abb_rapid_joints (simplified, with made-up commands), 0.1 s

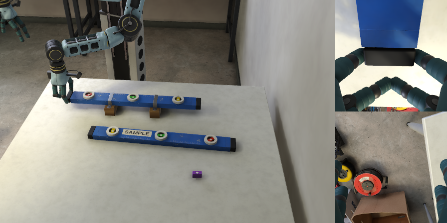R joints 56 57 -55 118 -104 103 140, 422 -230 237, 0 0 -100, -6 100 0, 112, tips 19 -66 131, 19 66 131, -19 66 131, -19 -66 131. L joints 47 15 -61 69 -132 87 65, 509 76 54, -1 -2 -100, 94 34 -1, 47, tips 18 30 131, 19 -34 131, -19 -5 124, -19 5 124. Torso joints 720. Base. Camera 1391 965 929, -70 -32 -63, -42 91 0
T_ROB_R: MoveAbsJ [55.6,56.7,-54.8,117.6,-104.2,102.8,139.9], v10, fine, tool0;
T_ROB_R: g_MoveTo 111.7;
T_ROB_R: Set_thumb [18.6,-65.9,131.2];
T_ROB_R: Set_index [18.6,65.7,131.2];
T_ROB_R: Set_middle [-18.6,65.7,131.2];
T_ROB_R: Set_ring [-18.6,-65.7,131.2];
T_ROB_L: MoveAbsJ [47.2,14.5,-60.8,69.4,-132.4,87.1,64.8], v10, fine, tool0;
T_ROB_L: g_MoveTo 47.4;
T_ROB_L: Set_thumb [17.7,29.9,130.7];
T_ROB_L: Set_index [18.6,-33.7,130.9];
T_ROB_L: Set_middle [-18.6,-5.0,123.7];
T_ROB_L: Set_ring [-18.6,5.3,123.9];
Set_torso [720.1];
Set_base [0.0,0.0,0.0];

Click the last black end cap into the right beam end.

T_ROB_R: MoveAbsJ [55.6,56.7,-54.8,117.8,-104.2,102.8,140.1], v10, fine, tool0;
T_ROB_L: MoveAbsJ [46.4,16.6,-60.5,72.0,-132.1,87.5,64.9], v150, fine, tool0;
T_ROB_L: g_MoveTo 32.5;
T_ROB_L: Set_thumb [18.0,-3.1,119.2];
T_ROB_L: Set_index [19.6,16.3,105.0];
T_ROB_L: Set_middle [-18.6,13.1,112.2];
T_ROB_L: Set_ring [-18.6,-12.6,113.2];
